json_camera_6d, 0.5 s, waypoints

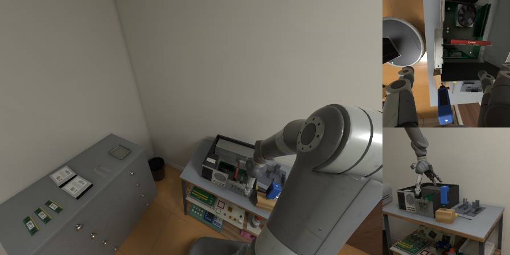R 342 298 754, 5 72 69, 45 -64 63, 152, tips 0 -91 177, 30 123 159, 0 90 178, -30 125 157. Base. Camera 1701, 0 -80 -61
{"arm": {"position": [0.342, 0.298, 0.754], "rotation": [-0.892, -0.276, 0.357, 0.448, -0.636, 0.628], "gripper": 0.152, "thumb": [0.000, -0.091, 0.177], "index": [0.030, 0.123, 0.159], "middle": [0.000, 0.090, 0.178], "ring": [-0.030, 0.125, 0.157]}, "base": [0.000, 0.000, 0.000]}

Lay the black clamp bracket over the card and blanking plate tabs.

{"arm": {"position": [0.374, 0.292, 0.760], "rotation": [-0.770, -0.423, 0.477, 0.634, -0.586, 0.504], "gripper": 0.131, "thumb": [0.000, -0.077, 0.176], "index": [0.030, 0.125, 0.156], "middle": [0.000, 0.073, 0.178], "ring": [-0.030, 0.124, 0.157]}, "base": [0.000, 0.000, 0.000]}
